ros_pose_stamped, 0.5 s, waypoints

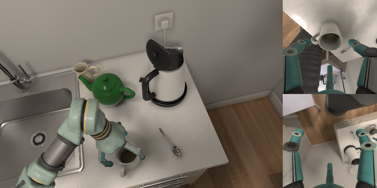R 383 16 469, 0 0 -100, 0 100 0, 142, tips 0 -82 147, 71 41 147, -71 41 147. L 219 440 137, 8 -28 -96, 78 61 -12, 108, tips 0 62 147, 53 -31 147, -53 -31 147. Camera 112 255 790, 41 33 -85, 54 -84 -7
right_pose: {position: {x: 0.3829, y: 0.0161, z: 0.4691}, orientation: {x: 0.000, y: -1.000, z: 0.001, w: 0.002}}
right_gripper: {position: 0.1421}
right_thumb: {thumb_x: 0.0000, thumb_y: -0.0818, thumb_z: 0.1467}
right_index: {index_x: 0.0707, index_y: 0.0408, index_z: 0.1467}
right_middle: {middle_x: -0.0707, middle_y: 0.0408, middle_z: 0.1467}
left_pose: {position: {x: 0.2192, y: 0.4402, z: 0.1372}, orientation: {x: 0.426, y: 0.893, z: -0.113, w: 0.096}}
left_gripper: {position: 0.1077}
left_thumb: {thumb_x: 0.0000, thumb_y: 0.0621, thumb_z: 0.1465}
left_index: {index_x: 0.0534, index_y: -0.0309, index_z: 0.1470}
left_middle: {middle_x: -0.0534, middle_y: -0.0309, middle_z: 0.1470}

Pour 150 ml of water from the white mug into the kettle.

right_pose: {position: {x: 0.3829, y: 0.0160, z: 0.4692}, orientation: {x: 0.000, y: -1.000, z: 0.000, w: 0.001}}
left_pose: {position: {x: 0.2225, y: 0.4421, z: 0.1147}, orientation: {x: 0.412, y: 0.899, z: -0.112, w: 0.098}}
left_gripper: {position: 0.0970}
left_thumb: {thumb_x: 0.0000, thumb_y: 0.0562, thumb_z: 0.1465}
left_index: {index_x: 0.0499, index_y: -0.0289, index_z: 0.1470}
left_middle: {middle_x: -0.0499, middle_y: -0.0289, middle_z: 0.1470}
